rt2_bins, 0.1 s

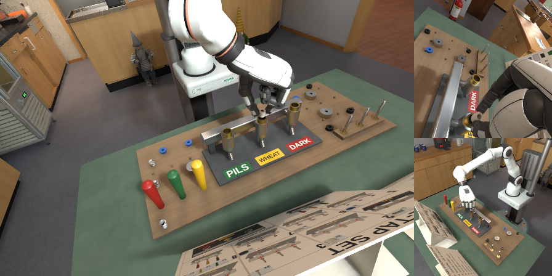R 649 -4 173, -1 2 -100, 29 96 1, 4, tips 21 48 176, 23 83 178, 9 63 94, -14 59 83, -31 58 76. Base. Camera 1019 -261 518, -69 16 -70, 36 92 -14

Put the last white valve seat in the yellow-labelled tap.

0 128 128 126 128 128 128 255 128 128 128 128 128 128 128 128 128 128 128 128 128 128 128 128 128 128
